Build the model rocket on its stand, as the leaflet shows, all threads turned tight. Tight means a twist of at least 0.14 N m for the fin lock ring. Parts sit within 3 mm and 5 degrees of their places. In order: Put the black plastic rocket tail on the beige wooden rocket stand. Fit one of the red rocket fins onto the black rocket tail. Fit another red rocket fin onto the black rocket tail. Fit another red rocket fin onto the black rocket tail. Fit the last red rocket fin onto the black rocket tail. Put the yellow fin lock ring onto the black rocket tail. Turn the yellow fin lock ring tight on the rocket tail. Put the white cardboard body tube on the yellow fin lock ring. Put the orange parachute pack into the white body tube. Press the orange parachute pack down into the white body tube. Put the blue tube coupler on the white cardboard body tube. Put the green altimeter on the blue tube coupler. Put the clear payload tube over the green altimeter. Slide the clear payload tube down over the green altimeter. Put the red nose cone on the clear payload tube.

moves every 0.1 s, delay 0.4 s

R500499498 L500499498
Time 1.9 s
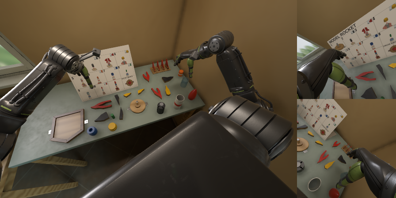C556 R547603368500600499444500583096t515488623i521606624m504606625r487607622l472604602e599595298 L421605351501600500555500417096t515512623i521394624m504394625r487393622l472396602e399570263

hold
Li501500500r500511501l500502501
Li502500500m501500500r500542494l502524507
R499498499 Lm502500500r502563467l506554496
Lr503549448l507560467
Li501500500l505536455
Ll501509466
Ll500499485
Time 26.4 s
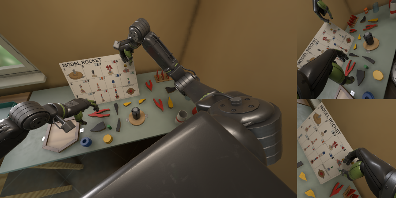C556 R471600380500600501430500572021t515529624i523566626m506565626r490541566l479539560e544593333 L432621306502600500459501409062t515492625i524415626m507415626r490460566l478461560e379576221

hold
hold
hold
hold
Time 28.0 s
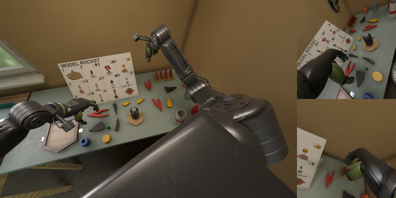C556 R502607397484599503499497600021t515529624i523566626m506565626r490541566l479539560e557599327 L431621307501600500459500409062t515492625i524415626m507415626r490460566l478461560e378576222

R541520519505531504500
R540523518505531503500
R538527517506531503500
R534531516506531503500e488503500
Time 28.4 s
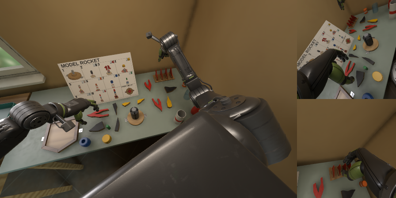C556 R521614407480597515545495589021t515529624i523566626m506565626r490541566l479539560e560603322 L430621307501600500459500409062t515492625i524415626m507415626r490460566l478461560e378576222

R528537513507531502500e483502503
R521540510507529501500
R510536505505521501500
R502527501503513500500
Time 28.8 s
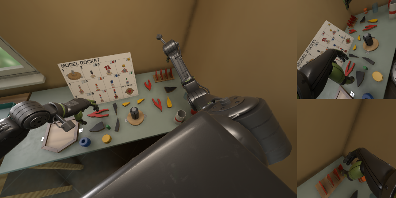C556 R539625416485594532581493558021t515529624i523566626m506565626r490540566l479539560e558606320 L430621307501600500459500409062t515492625i524415626m507415626r490460566l478461560e378576222

R499515499
R499504498501502500500
R500498498
hold
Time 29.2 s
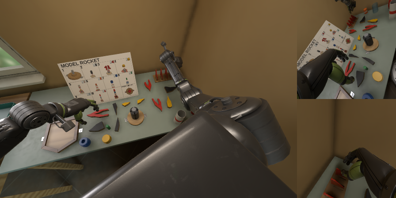C556 R548641421497591542597492524021t515529624i523566626m506565626r490540566l479539560e550607321 L431621307501600500459500409062t515492625i524415626m507415626r490460566l478461560e378576222

hold
hold
hold
hold
R500498500
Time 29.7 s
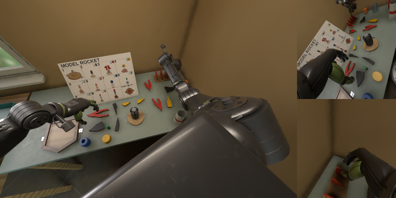C556 R548644421499590543597492521021t515529624i523566626m506565626r490540566l479539560e548607321 L430621307501600500459500409062t515492625i524415626m507415626r490460566l478461560e378576222

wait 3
R499511499
R497524500500500499500
R497528500
R499524499
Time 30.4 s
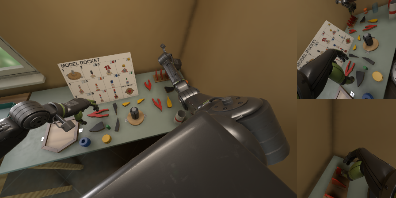C556 R547644421498590543597492521021t515529624i523566626m506565626r490540566l479539560e548607322 L431621307501600500459500409062t515492625i524415626m507415626r490460566l478461560e378576222

R500514498
hold
hold
R500498499t500506500i500494500m500495500
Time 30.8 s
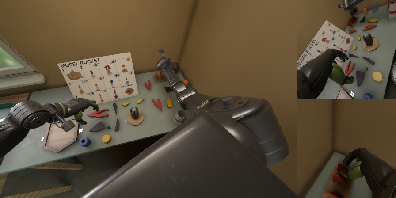C556 R547654422499590543597491521021t515529624i523566626m506565626r490540566l479539560e545607322 L431621307501600500459500409062t515492625i524415626m507415626r490460566l478461560e378576222

hold
Rt500505500i500494500m500494500
R500499499500499500500t500504500i500494500m500494500
Rt500504500i500494500m500494500
R500498498t500504500i500493500m500494500
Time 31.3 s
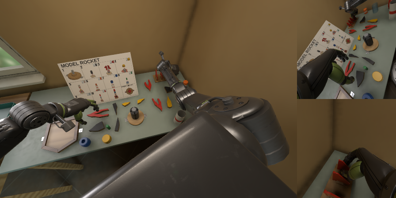C556 R547656421499590543597491521019t515530624i523564626m506564626r490540566l479539560e545607322 L431621307501600500459500409062t515492625i524415626m507415626r490460566l478461560e378576222

Rt500505500i500494500m500494500
Rt500503500
Rt501515494i498492496m500493495r500500499l500500499
Rt503529485i496486493m499487491r500500497l500500497
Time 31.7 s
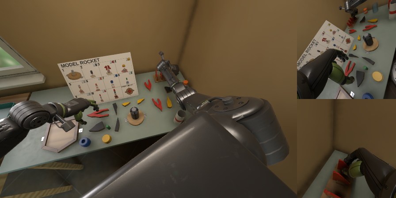C556 R547656421499590543597491522004t515536624i524556626m506556626r490540566l479539560e545607322 L431621307501600500459500409062t515492625i524415626m507415626r490460566l478461560e378576222

Rt506540477i495482490m498483488l501500497
R500496499m498485490r500500497
R500486499t506540478i495481490m497483490r500500497l501501497
R499474499500498500500t506539478
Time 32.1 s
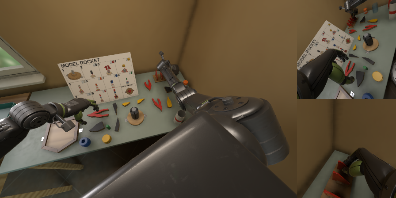C556 R547656421499590543597491522000t515538625i524551626m506552626r490540566l479539560e545607322 L431621307501600500459500409062t515492625i524415626m507415626r490460566l478461560e378576222

R495462498500488500500t506538478r499500497l500500498
R489456497500477500500i494479490m498481489r499500497l500500498e529504491
R478457494500469500500
R467461491499465500500r500501497l500501498
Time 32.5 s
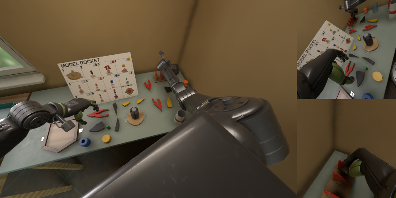C556 R547654421499590543597491522000t515540624i523551626m506551625r491540562l479539556e545607321 L431621307501600500459500409062t515492625i524415626m507415626r490460566l478461560e378576222

R461468489499465500500
R458473487500465500500
R457477483500465500500r500501499l500501499
R456479479500465501500e517492502
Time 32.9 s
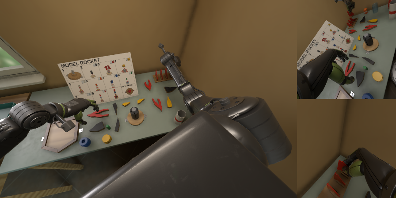C556 R541637420486590541586491550000t515540624i524551626m507552625r490540559l479540553e556609318 L431621307501600500459500409062t515492625i524415626m507415626r490460566l478461560e378576222

R457482476500465501500
R458485473499464501500r500502499
R459487470499464501500
R461488468500465501500
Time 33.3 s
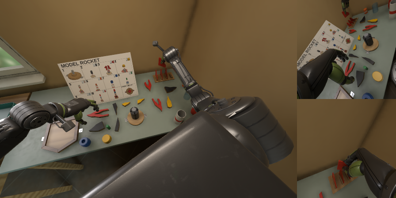C556 R522625414468591528549491587000t515540624i524551626m507552625r490541557l478541552e563608316 L430621307501600500459500409062t515492625i524415626m507415626r490460566l478461560e378576222

R463491464500465500500
R465493461499465500500
R468494459499465501500
R472496457499465501500
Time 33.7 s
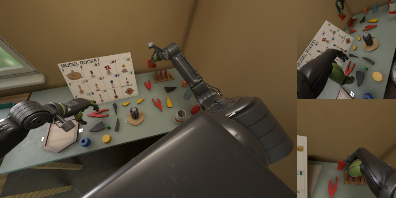C556 R503619402458591507498492600000t515540624i524551626m507552625r490543556l478542551e569604318 L430621307501600500459500409062t515492625i524415626m507415626r490460566l478461560e378576222

R475498454499465500500
R477500453499465500500
R481503451499465501500
R484505450499465501500
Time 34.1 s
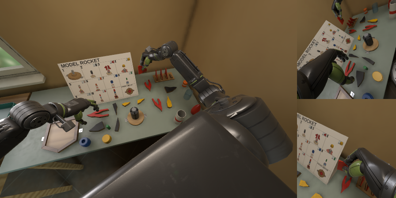C556 R488616385461591485448492585000t515540624i524551626m507552625r490543556l478542551e570601321 L430621307501600500459500409062t515492625i524415626m507415626r490460566l478461560e378576222

R488507449499465500500
R491510449499465500500
R495516454499467500500
R498521463499471500500
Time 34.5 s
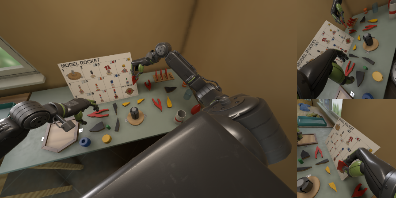C556 R479617363474591467412492547000t515540624i524551626m507552625r490543556l478542551e567600323 L431621307501600500459500409062t515492625i524415626m507415626r490460566l478461560e378576222

R499524478499482500500
R500523491500492500500
R501514498
hold
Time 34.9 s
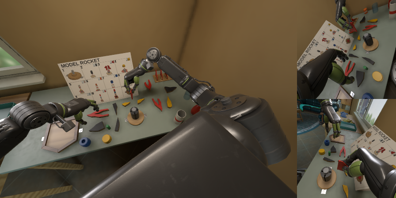C556 R476622342493591458400492497000t515540624i524551626m507552625r490543556l478542551e561602323 L431621307501600500459500409062t515492625i524415626m507415626r490460566l478461560e378576222

hold
hold
Rt507538478m498481488
hold
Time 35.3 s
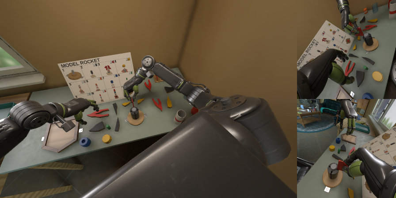C556 R476631336501590457402491480000t515540624i524551626m507552625r490543556l478542551e558604322 L431621307501600500459500409062t515492625i524415626m507415626r490460566l478461560e378576222

hold
R500499498500501500500
R500500497
R500500497500501500500
hold
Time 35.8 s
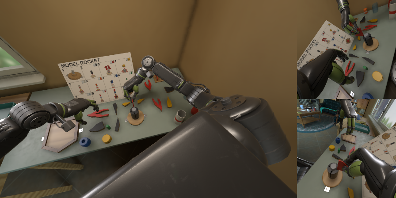C556 R476631337501590457402491480000t515540624i524551626m506552625r490543556l478542551e558604322 L431621307501600500459500409062t515492625i524415626m507415626r490460566l478461560e378576222

hold
hold
hold
hold
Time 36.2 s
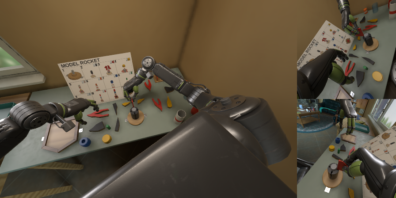C556 R476631336500590457402491481000t515540624i524551626m506552625r490543556l478542551e558605322 L431621307501600500459500409062t515492625i524415626m507415626r490460566l478461560e378576222

hold
Ri493479489
R501500498
R501502498
R501504499
R500504499
R500504499
hold
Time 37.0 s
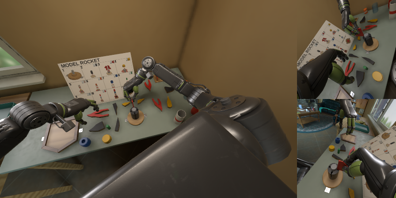C556 R476631336500590457402491482000t515540624i525551626m506552625r490543556l478542551e559605321 L431621307501600500459500409062t515492625i524415626m507415626r490460566l478461560e378576222

hold
hold
hold
hold
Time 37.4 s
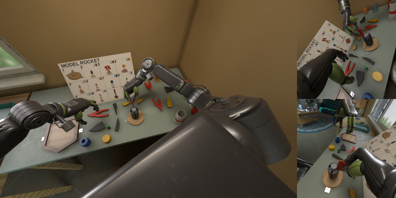C556 R476633336500590457402491482000t515540624i525551626m506552625r490543556l478542551e559605321 L431621307501600500459500409062t515492625i524415626m507415626r490460566l478461560e378576222

R501497498
R501492499
hold
R500496499
hold
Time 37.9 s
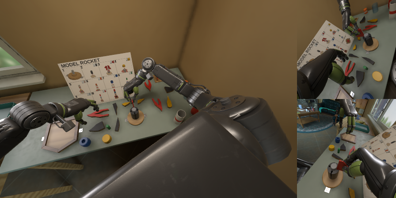C556 R476632336500590457402491482000t515540624i525551626m506552625r490543556l478542551e558605321 L430621307501600500459500409062t515492625i524415626m507415626r490460566l478461560e378576222

hold
hold
hold
hold
R501499499501502500500
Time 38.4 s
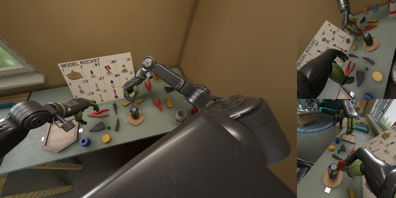C556 R476631336500590457402491482000t515540624i525551626m506552625r490543556l478542551e559605322 L431621307501600500459500409062t515492625i524415626m507415626r490460566l478461560e378576222

R501500499501503500500t508538478i493479489
R501501499501502500500
R500502499
R500503499
R500504499
R500503499
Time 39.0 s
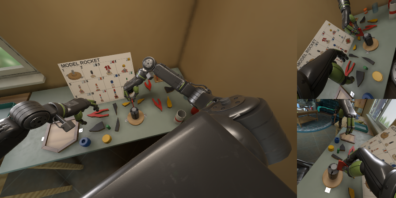C556 R476631336499591458402492484000t515540624i524551626m506552625r490543556l478542551e560605321 L431621307501600500459500409062t515492625i524415626m507415626r490460566l478461560e378576222

R500503499
hold
hold
hold
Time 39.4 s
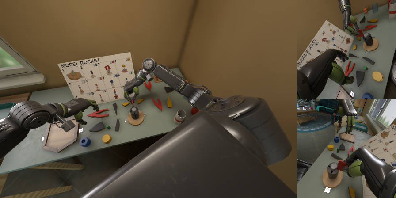C556 R476633336499591458402492485000t515540624i523551626m506552625r490543556l478542551e560605321 L431621307501600500459500409062t515492625i524415626m507415626r490460566l478461560e378576222

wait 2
R501502498
R501506498
R500509499
R500511499
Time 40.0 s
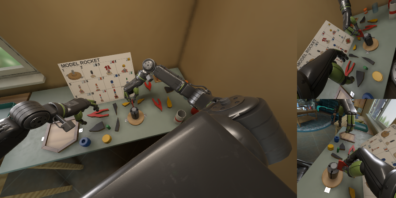C556 R476633336499591458402492484000t515540624i523551626m506552625r490543556l478542551e560606320 L431621307501600500459500409062t515492625i524415626m507415626r490460566l478461560e378576222

R500514499
R500515499
R501516499
R501516499
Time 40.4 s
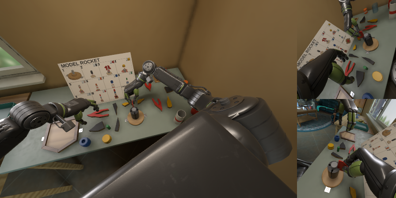C556 R476637336499591458402492484000t515540624i523551626m506552625r490543556l478542551e560606320 L431621307501600500459500409062t515492625i524415626m507415626r490460566l478461560e378576222

R500513499
R500510499
R501508499
R501505499
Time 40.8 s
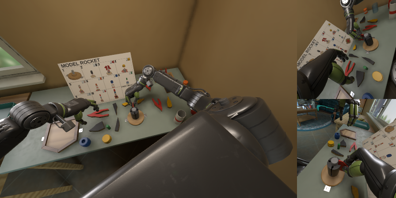C556 R476644336499591458402492484000t515540624i523551626m506552625r490543556l478542551e559608318 L431621307501600500459500409062t515492625i524415626m507415626r490460566l478461560e378576222

R500502499
hold
hold
hold
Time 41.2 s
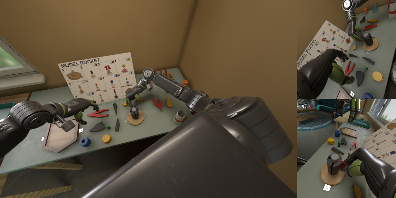C556 R476649336499591458402492485000t515540624i523551626m506552625r490543556l478542551e559609317 L431621307501600500459500409062t515492625i524415626m507415626r490460566l478461560e378576222

hold
R500499499500499500500
R499499499500498500500
hold
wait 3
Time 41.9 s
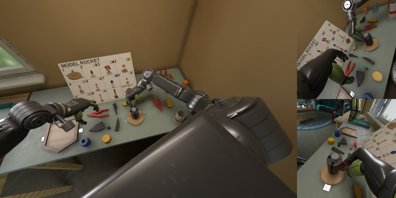C556 R476649336499591458402492484000t515540624i523551626m506552625r490543556l478542551e558609317 L431621307501600500459500409062t515492625i524415626m507415626r490460566l478461560e378576222

hold
R500499499500498500500
R500499499500496500500t507538479m499482489
hold
R500499499
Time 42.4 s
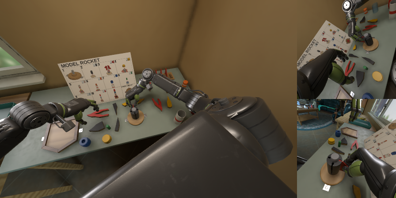C556 R475649336500591458402492483000t515540624i523551626m506552625r490543556l478542551e557609317 L431621307501600500459500409062t515492625i524415626m507415626r490460566l478461560e378576222

hold
hold
hold
hold
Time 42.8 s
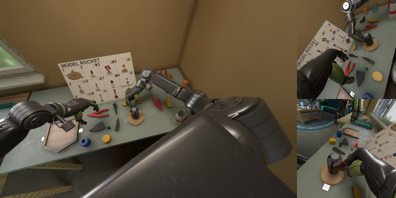C556 R475649335501591458403491479000t515540624i523551626m506552625r490543556l478542551e556609318 L431621307501600500459500409062t515492625i524415626m507415626r490460566l478461560e378576222

hold
R501500499
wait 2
Rt503521491i497488495m500490495 L499491512500499500500
Rt500499500i500499500m500499500 L498485526500498500500
Rt500498500i500502500m500502500 L498481538500498500500
R500498499t500497500i500506501m499504500 L498479544500497500500
R500489499t500491500i500512499m500511500r500499502l500499501 L497477547501497500500
R501478499t500488500i501517498m500512500r500496504l501497503 L497477546501497500500
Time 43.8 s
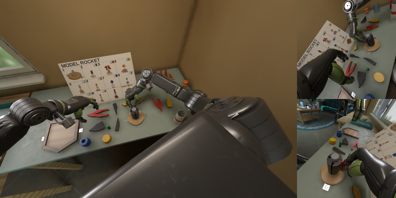C556 R476649336501591458403492479000t515539624i523551626m507552626r490543556l478542551e557609318 L430619311501600500460500408062t515492625i524415626m507415626r490460566l478461560e378576224

R501470499501500501500t500493500i500511498r500499505l501498505 L497477546500496500500
R501468501502500501500t500499500i500504500m500503500r500499503l500499503 L496477545500496500500
R507472512507500501500r499501504l500500502 L497480540501497501500
R514478524512499502500l500500502 L497484532501498501500
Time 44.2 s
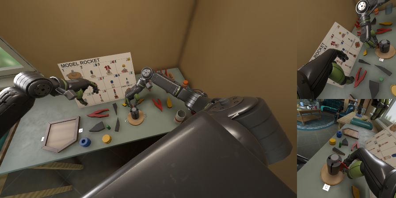C556 R476646335501591458403492479012t515532624i523558627m506560626r490543557l478541552e557609318 L428610330501600500463500407062t515492625i524415626m507415626r490460566l478461560e383572239

R520485534515499504500r500501503 L498491517
R524489540517500505500r500500502l501500502
R525493542518500505500
R525496542519499504500r500499501l501500502
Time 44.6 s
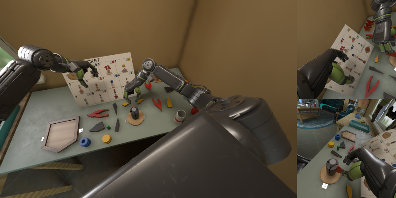C556 R478634339500594465403492479022t515528624i523566626m506565626r490541562l478539556e559605321 L427602349501600499468500405062t515492625i524415626m507415626r490460566l478461560e392566256

R525498543519499504500r500499501 L500499498
R524499543518500505500l500500501
R525501543518500505500r500499501
R525502542519500505500
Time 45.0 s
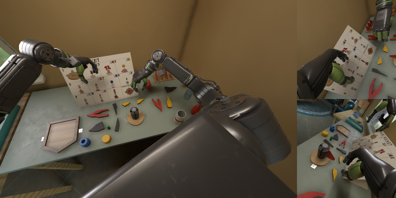C556 R487631358493599490403491476022t515528624i523566626m506565626r490541565l479539558e567600323 L427600352501600499469500405062t515492625i524415626m507415626r490460566l478461560e394565259

R525504542519500505500
R524505542519500505500
R524507542518499505500
R524510542518499505500
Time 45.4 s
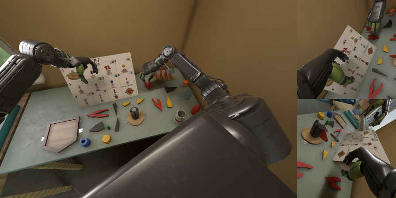C556 R498631379486598517404491473022t515528624i523565626m506565626r490540566l479539560e572597323 L427601352501600500469500405062t515492625i524415626m507415626r490460566l478461560e394565259

R523515540518500505500
R520519535517500505500
R513521522513500503500
R506520509508500501500
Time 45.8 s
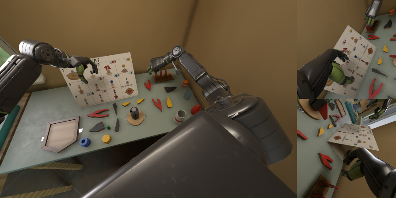C556 R509634399478588542405491470022t515528624i523565626m506565626r490540566l479539560e574597322 L427600352501600500469500405062t515492625i524415626m507415626r490460566l478461560e394565259

R501512501504500500500
hold
hold
hold
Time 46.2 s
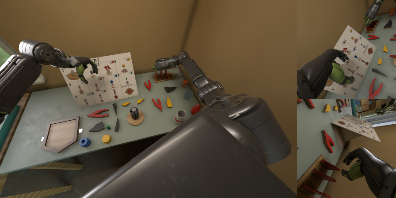C557 R516643413472575560406491468022t515528624i523565626m506565626r490540566l479539560e568599323 L426601352501600500469500405062t515492625i524415626m507415626r490460566l478461560e394565259

hold
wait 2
R499497498 L499499498
hold
L499500498
